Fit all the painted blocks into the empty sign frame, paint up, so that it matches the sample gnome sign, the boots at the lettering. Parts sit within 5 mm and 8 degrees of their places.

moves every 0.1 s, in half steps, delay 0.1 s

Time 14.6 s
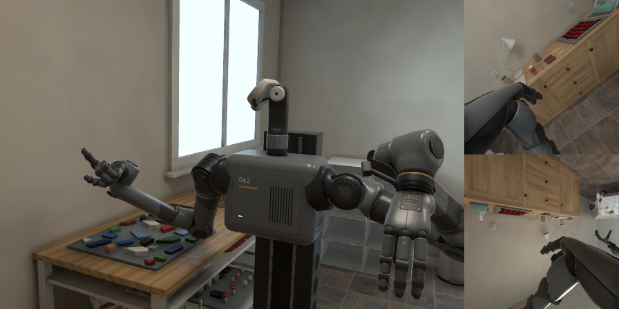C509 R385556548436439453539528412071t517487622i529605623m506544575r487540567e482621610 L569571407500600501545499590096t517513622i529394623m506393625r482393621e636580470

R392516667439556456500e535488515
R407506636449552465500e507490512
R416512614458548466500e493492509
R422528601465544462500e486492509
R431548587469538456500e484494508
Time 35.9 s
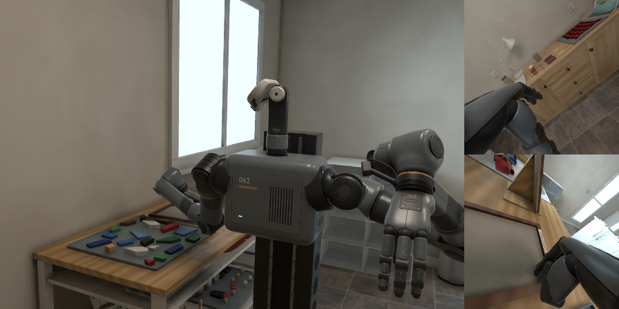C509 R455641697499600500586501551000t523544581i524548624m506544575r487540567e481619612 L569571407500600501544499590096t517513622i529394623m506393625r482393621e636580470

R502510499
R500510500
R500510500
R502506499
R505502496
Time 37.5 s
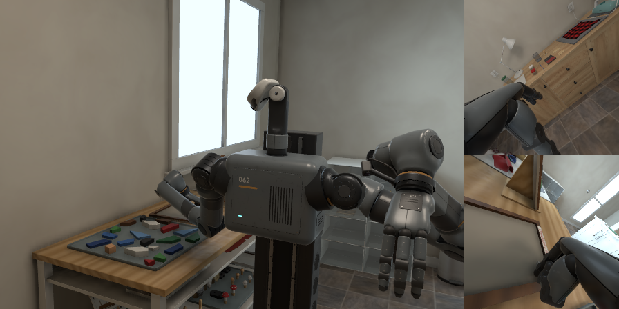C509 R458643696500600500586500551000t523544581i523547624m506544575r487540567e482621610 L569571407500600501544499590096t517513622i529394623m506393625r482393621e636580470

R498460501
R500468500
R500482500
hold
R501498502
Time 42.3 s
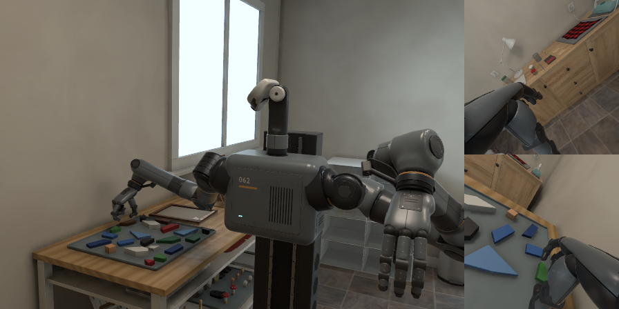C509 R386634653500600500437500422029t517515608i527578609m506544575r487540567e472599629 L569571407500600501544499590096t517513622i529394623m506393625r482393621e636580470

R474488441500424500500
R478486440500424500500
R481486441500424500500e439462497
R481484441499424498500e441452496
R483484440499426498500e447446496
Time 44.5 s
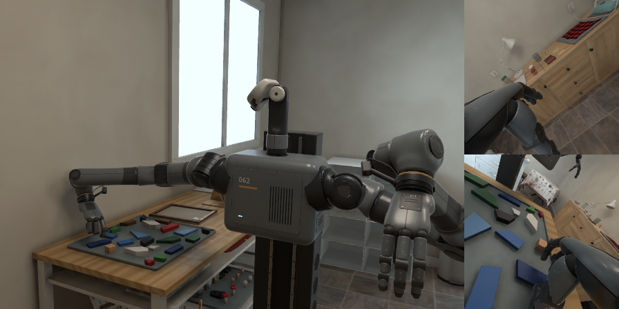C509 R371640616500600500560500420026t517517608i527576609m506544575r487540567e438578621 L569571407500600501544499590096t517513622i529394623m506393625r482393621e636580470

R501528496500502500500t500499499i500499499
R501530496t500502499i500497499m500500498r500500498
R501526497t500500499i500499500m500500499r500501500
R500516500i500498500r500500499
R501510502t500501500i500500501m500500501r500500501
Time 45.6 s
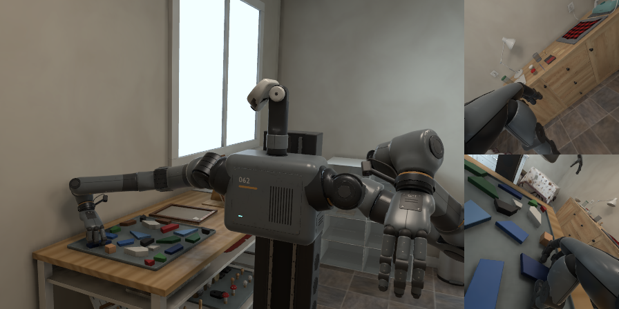C509 R371648615500600500559500419019t518522607i526571609m506544575r487540567e437582620 L569571407500600501544499590096t517513622i529394623m506393625r482393621e636580470

hold
Rt500499500i500499500
Rt500501499i500497498m500500498r500500499
Rt500502499m500500497r500500497
Rt500504499i499496498
Ri500496499m500500497r500500497
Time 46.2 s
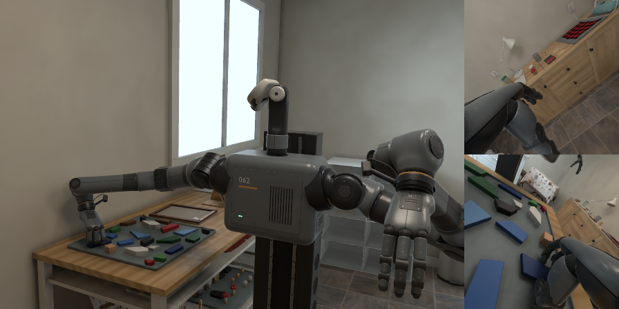C509 R371648615500600500559500419015t517524607i526568608m506544572r487540564e437582620 L569571407500600501544499590096t517513622i529394623m506393625r482393621e636580470

Rm500500497r500500497
Rm500500497r500500497
Rm500500497r500500497
R500494500
R500484500m500500497r500501498
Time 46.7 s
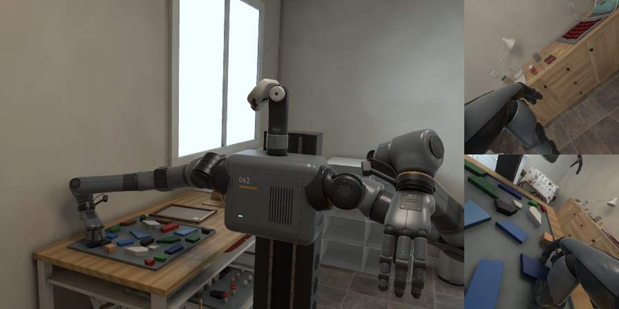C509 R371647615500600500559500419014t517525607i526567609m506544568r487540560e437582620 L569571407500600501544499590096t517513622i529394623m506393625r482393621e636580470

R500468500500502500500
R501450502502508499500
R501448504502526499500
R501462508500550500500
R498474513498566501500e549496535
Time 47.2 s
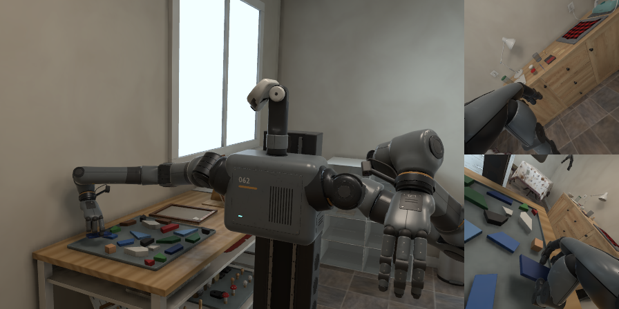C509 R371637616500600501546501411014t517525608i526567609m506544566r487541559e440578623 L569571407500600501544499590096t517513622i529394623m506393625r482393621e636580470

R498476513498574501500e560508536
R498480513498574501500e566542523
R498484513500574500500e566572506
R498488513500576500500e564570500
R498492513500576500500e562562495
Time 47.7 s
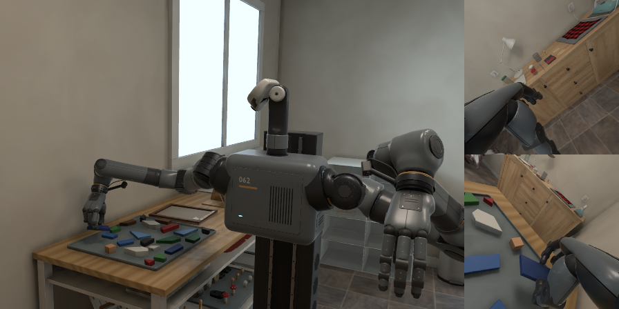C509 R370631620500600501471501404014t517525607i526567609m506544566r487541559e460590630 L569571407500600501544499590096t517513622i529394623m506393625r482393621e636580470

R500496513498576501500e560548495
R500498513498574501500
R498496513500574500500
R498496511500576500500e543542482
R500496513500576500500e535552472
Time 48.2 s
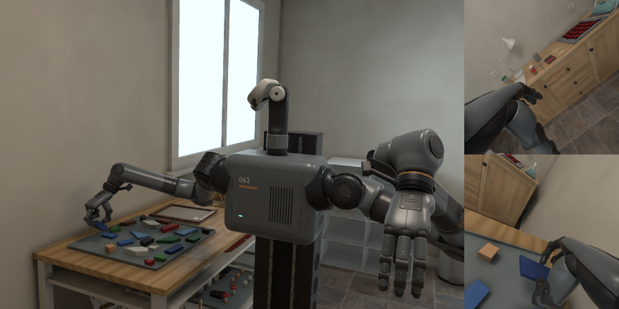C509 R370630624500600500415500447014t517525607i526567609m506544566r487541559e475600628 L569571407500600501544499590096t517513622i529394623m506393625r482393621e636580470

R500498513500576500500e527542475
R498504513500576500500e520532478
R498512513500576500500e510532475
R498516513500572500500e500534470
R498514511502566499500
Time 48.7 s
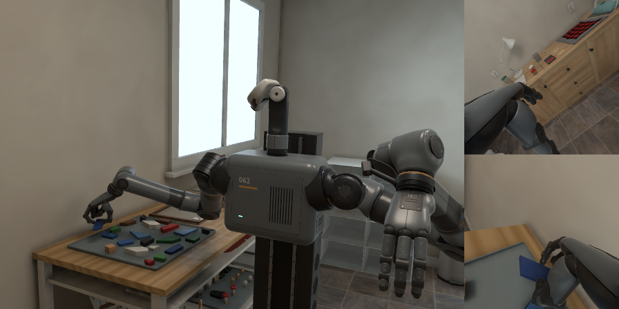C509 R370631628499600500401499516014t517525607i526567609m506544566r487541559e479611621 L569571407500600501544499590096t517513622i529394623m506393625r482393621e636580470

R499512509502556499500
R500512506499544498500
R500514506499532498500
R499514504502518499500
R500510500502508499500
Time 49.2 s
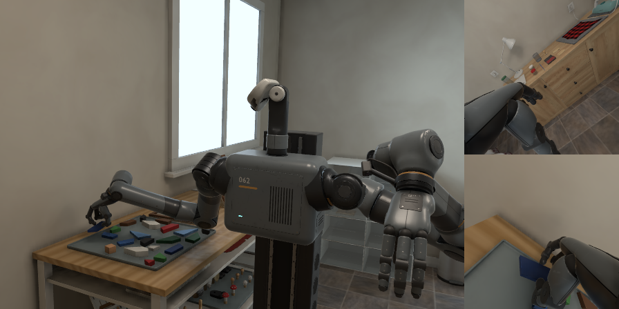C509 R370634630499600500414499551014t517525607i526567609m506544566r487541559e477616616 L569571407500600501544499590096t517513622i529394623m506393625r482393621e636580470

hold
hold
hold
B498500500
B493500500
R501500502 B484500499
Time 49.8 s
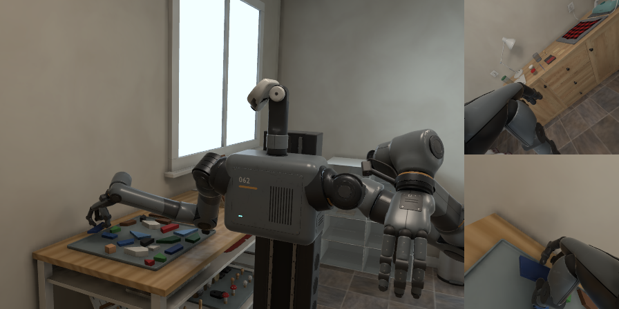C509 R370635630500600500415499552014t517525607i526567609m506544566r487541559e477616616 L569572407500600501544499590096t517513622i529394623m506393625r482393621e637580471

B476500499
B468500499
B461500498
B454500498
Rt502503499m500501499r500501499 B448500497
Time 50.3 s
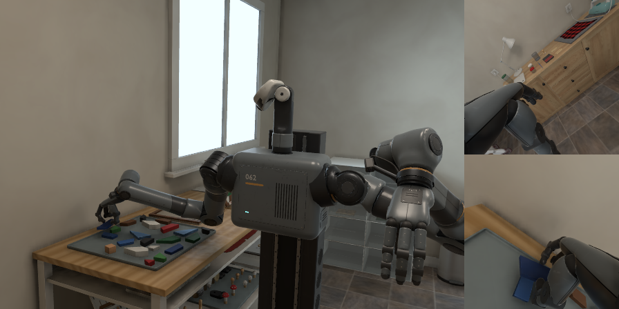C509 R378635646500600500415499552014t517525607i526567609m506544566r487541559e486616634 L576571422500600501545499589096t517513622i529394623m506393625r482393621e645580488

B443500497
B439500497
B435500497
B432500497
B430500497
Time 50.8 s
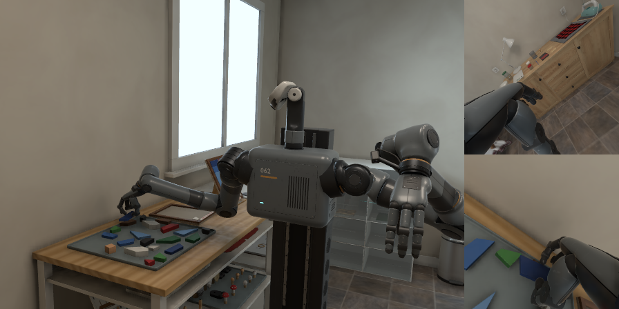C509 R393635677500600500415499553015t518525608i526567609m506545565r487542558e501616665 L590571452500600501546499589096t517513622i529394623m506393625r482393621e659580517

B429500497
B430500497
B433500497
B435500498
B438500498
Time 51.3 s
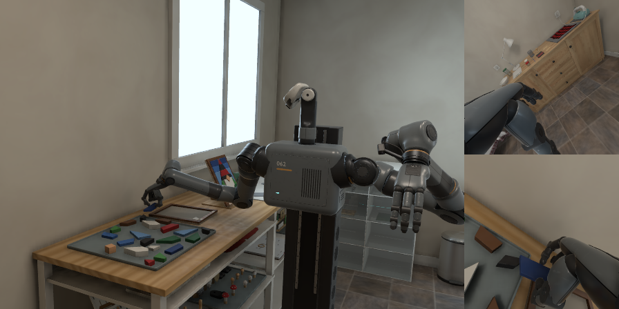C509 R412635713500600500416500554015t518525608i526567609m506545565r487542558e519616699 L606571486500600501546499589096t517513622i529394623m506393625r482393621e676580550

B442500498
B448500498
B454500498
B460500498
B468500499
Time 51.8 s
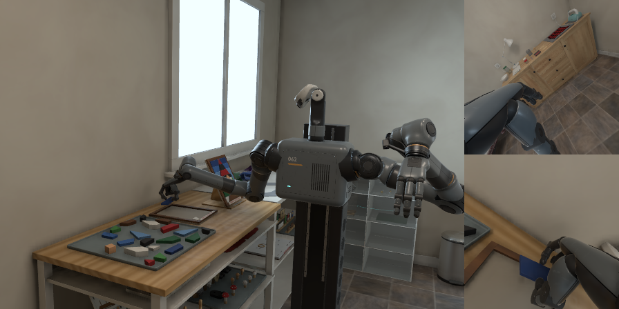C509 R426635740500600500416500555015t518525608i526567609m506545565r487542558e533616724 L618571512500600501547499588096t517513622i529394623m506393625r482393621e688580574

B475500499
B483500500
B492500500
hold
Rt500503498i500497499
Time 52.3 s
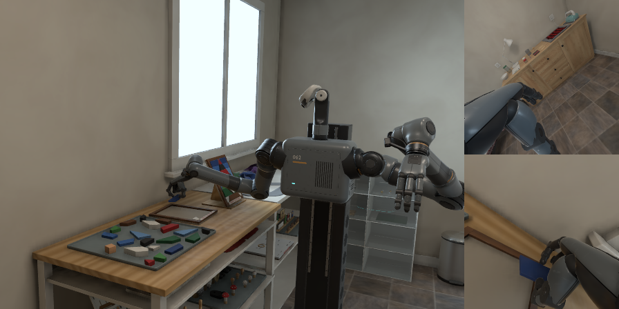C509 R431635750499600500416500555015t518525608i526567609m506545565r487542558e537616731 L622571520500600501547499588096t517513622i529394623m506393625r482393621e692580581

hold
hold
hold
hold
hold
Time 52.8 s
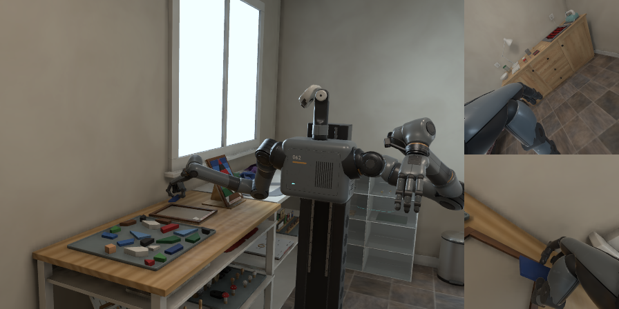C509 R431635749500600500416500555015t518525607i526568609m506545565r487542558e536616731 L622571520500600501547499588096t517513622i529394623m506393625r482393621e692580581

R493502492500498500500
R485508484
R481522480499496498500
R478534478
R486530486500498500500
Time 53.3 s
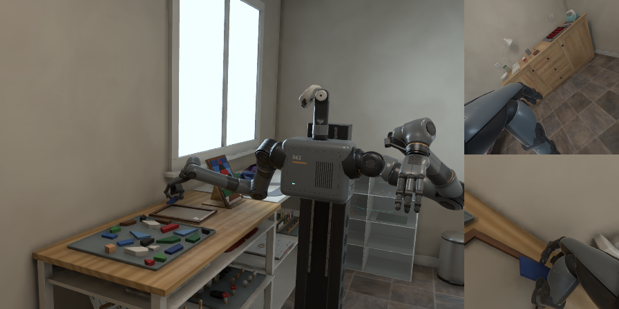C509 R427638746501600500415501553015t518525607i526568609m506545565r487542558e533617729 L622571520500600501547499588096t517513622i529394623m506393625r482393621e692580581

R496518495
R502510499
hold
hold
hold
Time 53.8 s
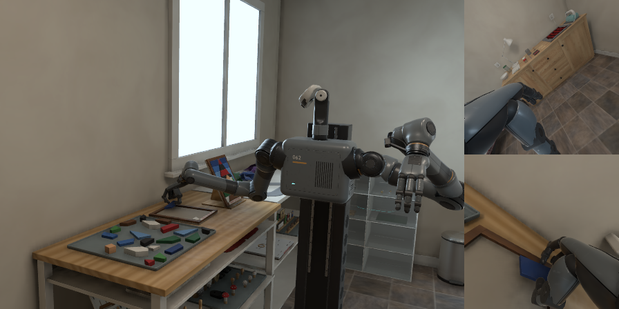C509 R426642744500600500415500552015t518525607i526568609m506545565r487542558e534618728 L622571520500600501547499588096t517513622i529394623m506393625r482393621e692580581

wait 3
R498498501
R496496501
R494492502501498502500
R494490502
R494492502500498500500
R496498501
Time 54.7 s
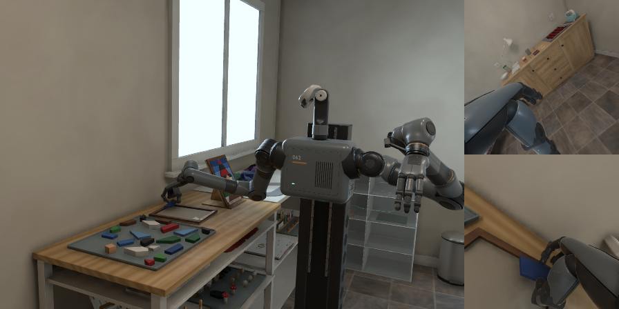C509 R425641745500600500414499552015t518525607i526568609m506545565r487542558e533617729 L622571520500600501547499588096t517513622i529394623m506393625r482393621e692580581

R500504500
R500508500
R500510500
R500508500
R500508500
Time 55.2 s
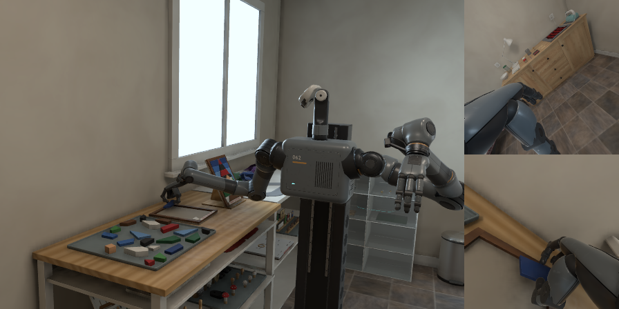C509 R425642745500600500414500551015t518525607i526568609m506545565r487542558e533617729 L622571520500600501547499588096t517513622i529394623m506393625r482393621e692580581

R500508500
R500508500
R500506500
R500506500
R503506501
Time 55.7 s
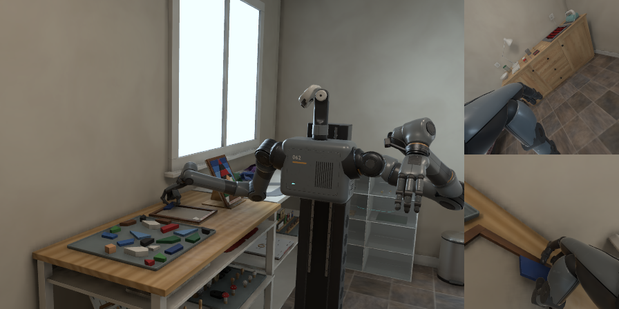C509 R425644745500600500414500551015t518525607i526568609m506545565r487542558e533618728 L622571520500600501547499588096t517513622i529394623m506393625r482393621e692580581

R501506504
R499504507
R497502508
hold
hold
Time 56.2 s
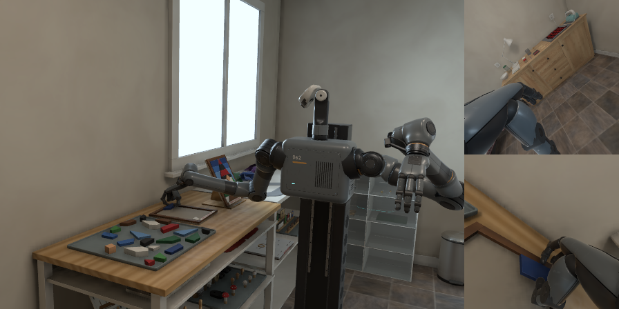C509 R424645746500600500414500551015t518525607i526568609m506545565r487542558e533618728 L622571520500600501547499588096t517513622i529394623m506393625r482393621e692580581

R501500502
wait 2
Rt500501500i500498500
Rt499500500i500499500
Rt500499500i500501500
Rt500498500i500502500
hold
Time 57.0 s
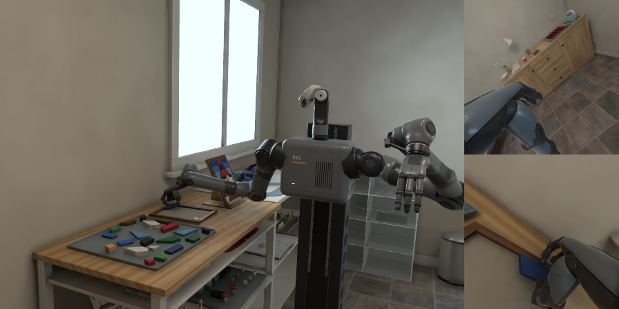C509 R424645746500600500414500551016t518524607i526569609m506545565r487542558e533618728 L622571520500600501547499588096t517513622i529394623m506393625r482393621e692580581

Rm500499504r500499504
Rm500499507r500498506
Rm500499507r500498506
Rm500500506r500499505
hold
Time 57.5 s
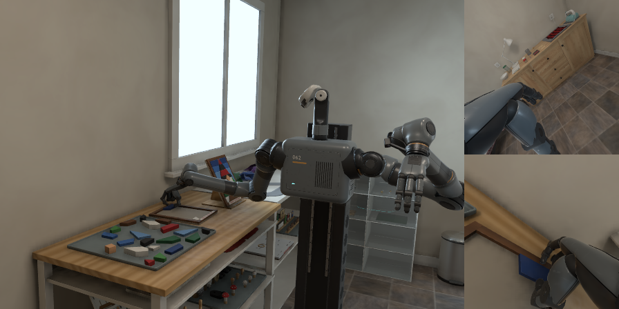C509 R424645746500600500414500551017t518523607i526570609m506544572r487540565e533618728 L622571520500600501547499588096t517513622i529394623m506393625r482393621e692580581

Rr500500502
R500494500t499498500i500502499m500500501
R500484500
R498472490
R493462473i500501500
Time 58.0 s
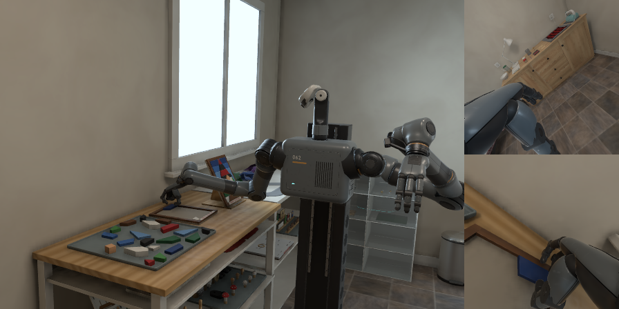C509 R424642746500600500414500551020t517521607i526571608m506544575r487540566e532617729 L622571520500600501547499588096t517513622i529394623m506393625r482393621e692580581

R487456447500498500500
R483456419500496500500
R480458400e461500488
R478458392500498500500
R480458392
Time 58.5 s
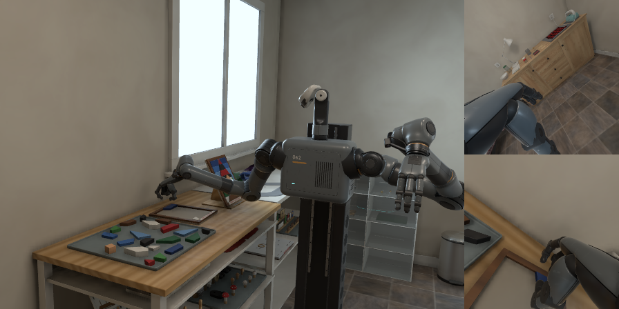C509 R419630723499600500413499549020t517521607i526572609m506544575r487540566e523617726 L622571520500600501547499588096t517513622i529394623m506393625r482393621e692580581

R484458390
R486458389
R488460389e437494465
R492464389499502498500e438490462
R497466389499506498500
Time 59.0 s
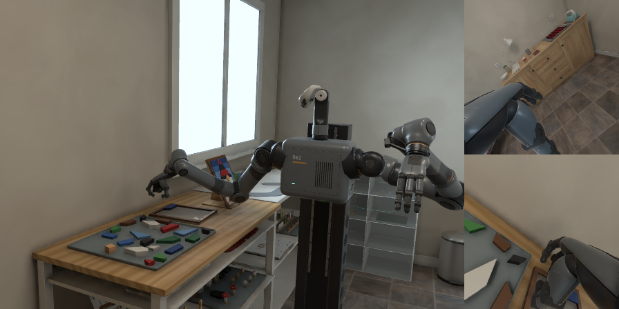C509 R416620693500600500413500550020t517521607i526572609m506544575r487540566e507617716 L622571520500600501547499588096t517513622i529394623m506393625r482393621e692580581

R500468388500508500500
R506472386500508500500
R511476399500510500500e446474468
R515484423500510500500e445422539
R518494443499510498500e446392569
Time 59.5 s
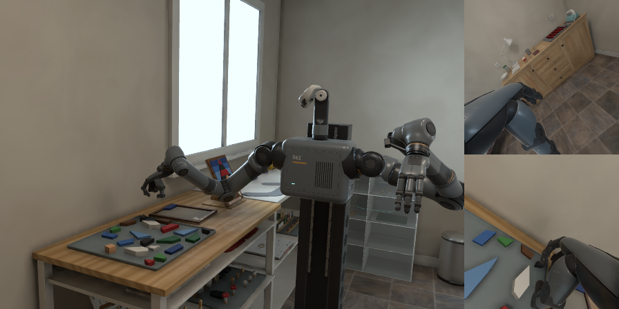C509 R417613664499600501418499557020t517521607i526572609m506544575r487540566e491608709 L622572519500600501547499588096t517513622i529394623m506393625r482393621e692580581

R520498449497510499500e451396545
R525500434497512499500e449392518
R540504411499520496500e437368488
R549506407499526498500e439370462
R549506422497526499500e452394446
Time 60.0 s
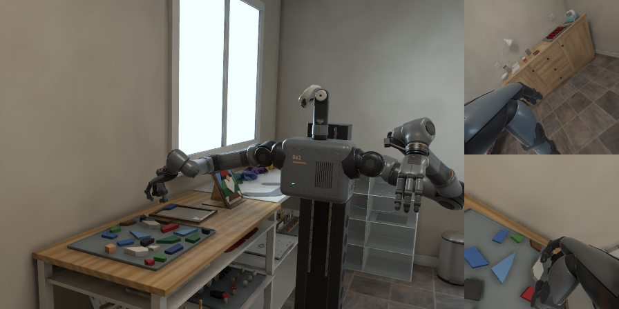C509 R426613643499600501429498570020t517521607i526572609m506544575r487540566e475575711 L622571520500600501547499588096t517513622i529394623m506393625r482393621e692580581

R545506435497526499500e465422441
R550514441497528497500e473440438
R558526447497532497500e479452437 Le501494504
R564544449497524499500e483468440 Le500500500
R559560444499496498500e486504449
